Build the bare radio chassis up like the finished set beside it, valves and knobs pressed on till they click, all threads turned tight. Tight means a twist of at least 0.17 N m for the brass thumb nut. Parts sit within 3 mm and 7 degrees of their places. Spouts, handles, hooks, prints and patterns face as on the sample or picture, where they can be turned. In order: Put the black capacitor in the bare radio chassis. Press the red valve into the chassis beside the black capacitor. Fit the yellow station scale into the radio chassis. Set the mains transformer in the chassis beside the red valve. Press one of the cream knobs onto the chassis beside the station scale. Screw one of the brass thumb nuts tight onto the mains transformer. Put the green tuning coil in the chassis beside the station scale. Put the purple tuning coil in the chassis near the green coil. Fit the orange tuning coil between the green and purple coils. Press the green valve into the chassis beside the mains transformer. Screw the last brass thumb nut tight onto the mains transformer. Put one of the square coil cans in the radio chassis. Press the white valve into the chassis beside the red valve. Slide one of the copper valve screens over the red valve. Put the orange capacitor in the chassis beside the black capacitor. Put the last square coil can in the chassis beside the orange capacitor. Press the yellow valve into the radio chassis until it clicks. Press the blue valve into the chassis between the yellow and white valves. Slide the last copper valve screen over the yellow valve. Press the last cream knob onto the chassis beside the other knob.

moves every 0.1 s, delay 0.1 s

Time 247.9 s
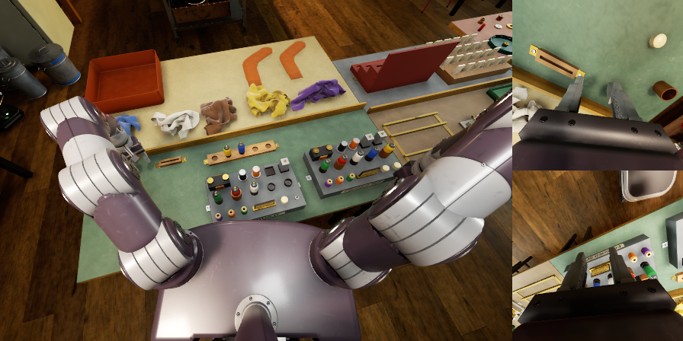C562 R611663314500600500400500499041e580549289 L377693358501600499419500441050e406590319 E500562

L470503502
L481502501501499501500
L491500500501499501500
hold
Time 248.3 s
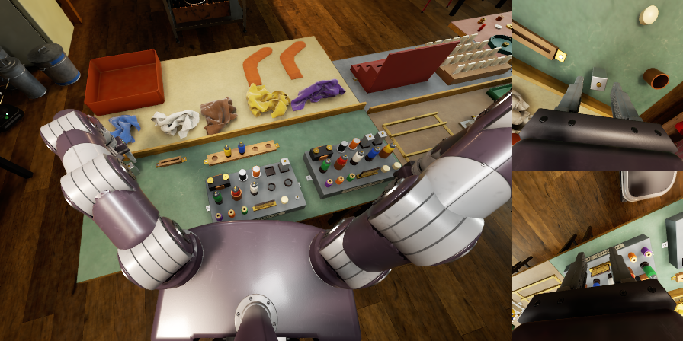C562 R611663314500600500400500499041e580549289 L365695359500600500421500439050e401596318 E500562

L500499499
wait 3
L501499500
hold
hold
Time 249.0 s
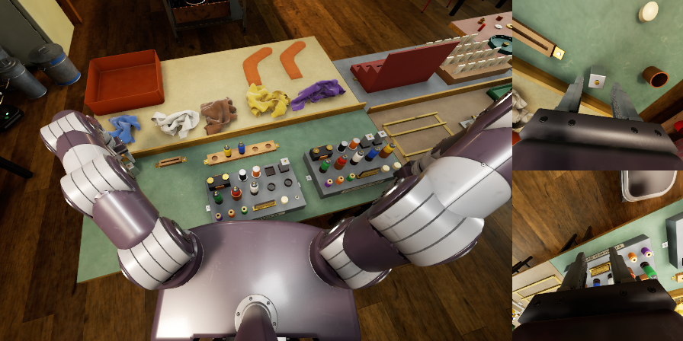C562 R611663314500600500400500499041e580549289 L365695359500600500421500439050e401596318 E500562

L501499499
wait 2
L499507501
L498514502
L498519502
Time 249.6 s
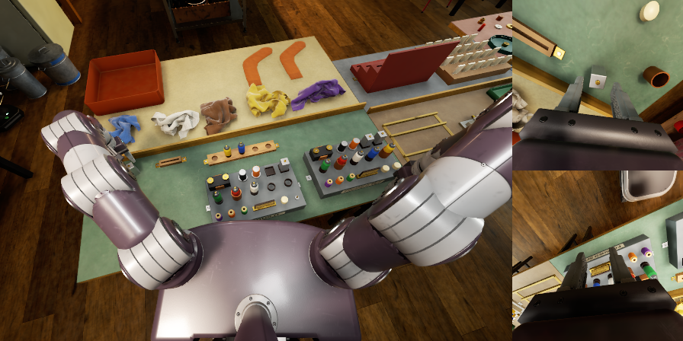C562 R611663314500600500400500499041e580549289 L365697360500600500421500439050e401600319 E500562

L499521500
L500518499
L500512499
L500506499
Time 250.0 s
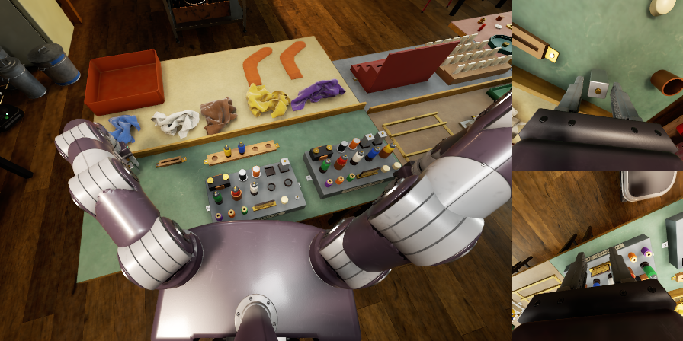C562 R611663314500600500400500499041e580549289 L364705360500600500421500439050e400607319 E500562

hold
hold
L501498499500500500460
L501498499500500500460
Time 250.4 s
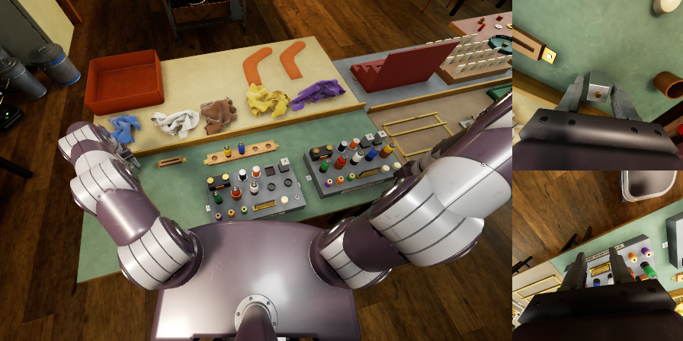C562 R611663314500600500400500499041e580549289 L364707360500600500421500439050e400607319 E500562

L500499499500500500460
L500499500500500500490
L500499499500500500490
L500499499500500500490
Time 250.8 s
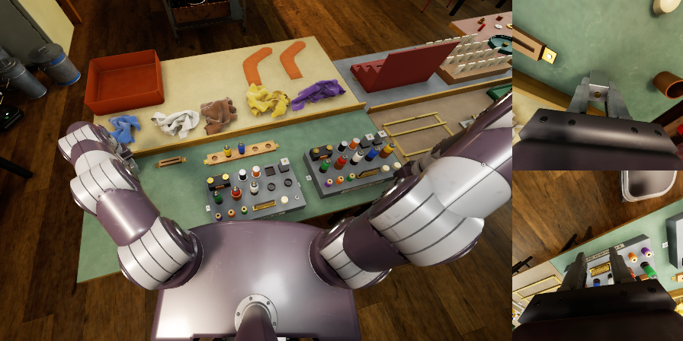C562 R611663314500600500400500499041e580549289 L364707360500600500421500439030e400608319 E500562

hold
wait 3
L503490499
L507481499500501500500
L516479499500502500500
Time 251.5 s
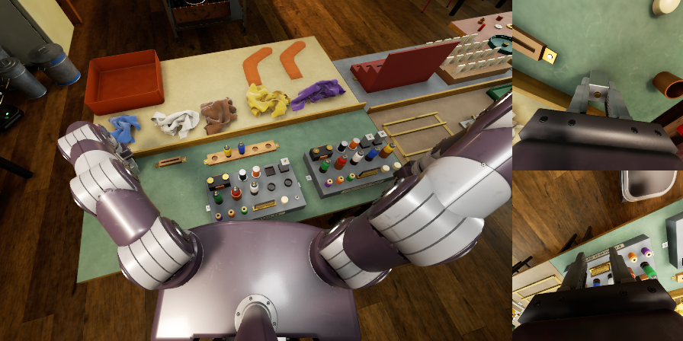C562 R611663314500600500400500499041e581549289 L365704360500600500421500439030e401603319 E500562

L527483498500502500500
L538486498500503500500
L546487498500503499500
L551488497499503499500
